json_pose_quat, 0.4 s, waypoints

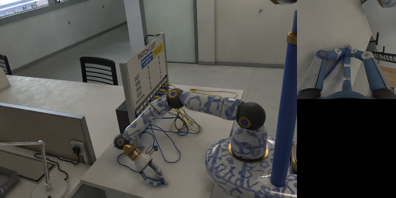R 414 144 17, -78 12 -62, -18 90 39, 5, tips 0 -13 145, 3 2 140, -12 9 145. Base. Camera -11 970 938, 41 -78 -47, -91 -41 -12
{"arm": {"position": [0.414, 0.144, 0.017], "rotation": [0.411, 0.169, -0.884, -0.145], "gripper": 0.005, "thumb": [0.000, -0.013, 0.145], "index": [0.003, 0.002, 0.140], "middle": [-0.012, 0.009, 0.145]}, "base": [0.000, 0.000, 0.000]}

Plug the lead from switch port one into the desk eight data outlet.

{"arm": {"position": [0.413, 0.144, 0.034], "rotation": [0.409, 0.169, -0.885, -0.144], "thumb": [0.000, 0.004, 0.134], "index": [-0.008, -0.005, 0.133], "middle": [0.010, -0.010, 0.127]}}
